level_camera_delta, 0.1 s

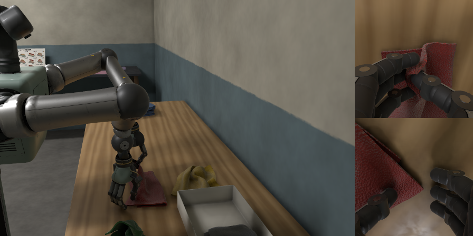R -191 650 1090, 1 100 2, -66 3 -75, 39, tips 0 -29 145, 23 28 147, 0 27 147, -23 27 147. L -178 602 1312, 8 100 2, 98 -8 20, 2, tips 0 6 143, 23 -3 144, 0 -14 148, -23 -3 144. Base. Camera 674, 0 29 96, 100 0 0

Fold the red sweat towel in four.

R499502500500500500499t500499500i500499500m500499500r500500500 L500500500500500500498t500491495i500501500m500513496r500502499
